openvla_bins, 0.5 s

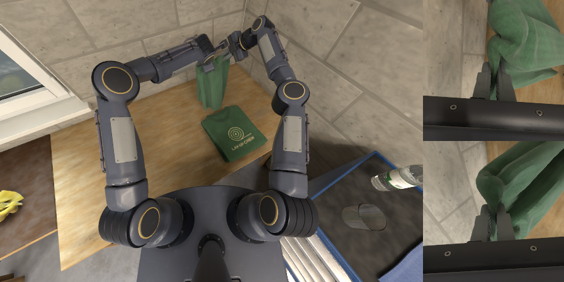R 60 -418 765, -61 4 79, 38 89 24, 8. L -25 -374 743, 1 -26 96, 38 89 24, 7. Base. Head -2 61. Camera 1584, 0 -48 -88

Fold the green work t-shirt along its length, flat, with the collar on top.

128 128 128 128 128 128 13 128 128 128 128 128 128 11 128 128 128 128 128
